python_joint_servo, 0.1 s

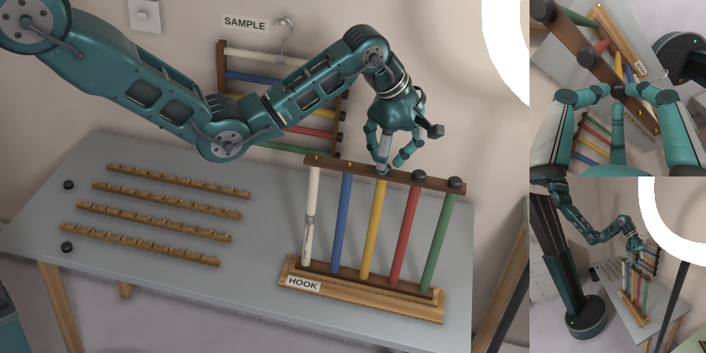R joints 19 39 82 -8 -82 -169, 601 -191 1075, 0 0 -100, -86 52 0, 25, tips 0 -21 153, 18 10 153, -18 10 152. Torso joints 806. Base. Camera -105 -744 1759, 46 61 -64, 80 -59 2
arm.servo_j([0.324, 0.687, 1.435, -0.140, -1.437, -2.955])
arm.gripper.move(0.025)
arm.move_thumb(0.000, -0.021, 0.153)
arm.move_index(0.018, 0.010, 0.153)
arm.move_middle(-0.018, 0.010, 0.152)
torso.move(0.806)
base.move(0.000, 0.000, 0.000)

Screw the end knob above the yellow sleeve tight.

arm.servo_j([0.324, 0.687, 1.435, -0.141, -1.438, -2.952])
arm.gripper.move(0.021)
arm.move_thumb(0.000, -0.017, 0.153)
arm.move_index(0.015, 0.009, 0.153)
arm.move_middle(-0.016, 0.009, 0.152)
